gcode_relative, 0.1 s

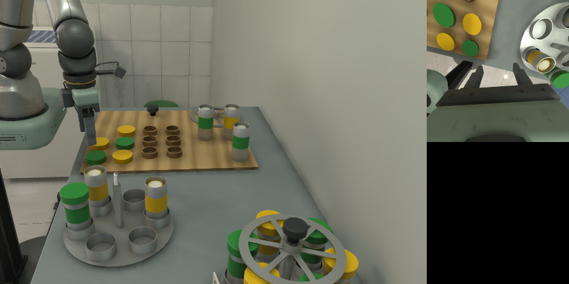R 297 -314 992, 1 0 -100, 35 -94 0, 67. Base. Camera 467 -1160 1414, 14 87 -47, 99 -13 5

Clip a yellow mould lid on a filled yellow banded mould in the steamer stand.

M100 (base) 0.0 10.3 0.0
